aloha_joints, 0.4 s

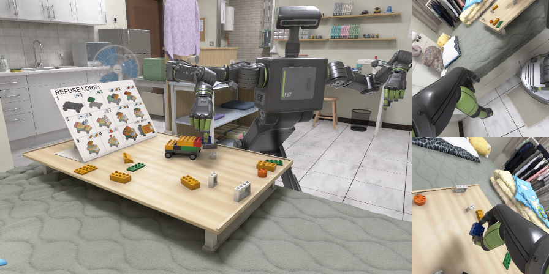R joints 79 108 -78 126 68 -59 43, 357 -477 231, 3 -1 -100, 95 -31 4, 15, tips 15 26 124, 15 66 126, 6 45 63, -10 43 56, -22 42 51. L joints 125 118 -94 134 116 -88 -26, 233 356 285, 0 0 -100, -65 76 0, 51, tips 15 -1 124, 15 -92 126, 6 -43 74, -10 -40 66, -21 -39 60. Torso joints 304. Base. Camera 1301 -689 529, -93 21 -29, 22 98 0
[2.180, 2.054, -1.645, 2.337, 2.020, -1.531, -0.453, 0.54, 0.015, -0.001, 0.124, 0.015, -0.092, 0.126, 0.006, -0.043, 0.074, -0.010, -0.040, 0.066, -0.021, -0.039, 0.060, 1.375, 1.884, -1.357, 2.192, 1.188, -1.024, 0.753, 0.15, 0.015, 0.026, 0.124, 0.015, 0.066, 0.126, 0.006, 0.045, 0.063, -0.010, 0.043, 0.056, -0.022, 0.042, 0.051, 0.304, 0.000, 0.000, 0.000]

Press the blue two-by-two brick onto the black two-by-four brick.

[2.180, 2.053, -1.646, 2.336, 2.019, -1.531, -0.453, 0.53, 0.015, -0.001, 0.124, 0.015, -0.092, 0.126, 0.006, -0.043, 0.074, -0.010, -0.040, 0.066, -0.021, -0.039, 0.059, 1.375, 1.884, -1.358, 2.193, 1.188, -1.024, 0.754, 0.00, 0.018, 0.054, 0.115, 0.020, 0.038, 0.114, 0.006, 0.045, 0.063, -0.010, 0.043, 0.056, -0.021, 0.041, 0.051, 0.304, -0.002, 0.001, -0.213]
